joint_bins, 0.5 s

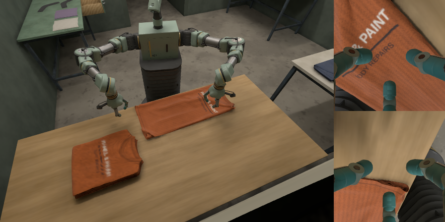R joints 107 42 -106 84 -110 111 3, 531 -286 119, -10 0 -99, -99 0 10, 48, tips 0 -32 146, 28 16 147, -28 16 146. L joints 105 43 -104 83 -112 114 1, 532 294 120, -11 0 -99, 99 1 -11, 48, tips 0 32 146, 28 -16 146, -28 -16 147. Torso joints 262. Base. Camera 1164 -39 893, -61 4 -79, 10 99 -2

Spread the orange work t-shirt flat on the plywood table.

123 124 143 160 124 124 194 85 128 128 128 128 128 128 128 128 128 127 123 129 130 129 122 112 86 128 128 128 128 128 128 128 128 128 128 128 128 128
